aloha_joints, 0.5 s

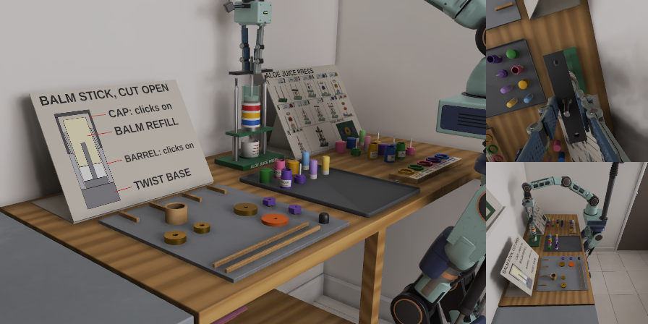R joints -12 52 13 47 -11 81 -68, 657 200 294, 1 0 -100, 100 -1 1, 31. Torso joints 384. Base. Camera -426 1430 441, 65 -72 -26, -74 -67 1
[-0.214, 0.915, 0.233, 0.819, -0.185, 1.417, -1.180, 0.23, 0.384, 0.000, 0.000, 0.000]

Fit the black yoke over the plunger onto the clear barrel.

[-0.210, 0.927, 0.231, 0.873, -0.188, 1.351, -1.175, 0.19, 0.384, 0.000, 0.000, 0.000]
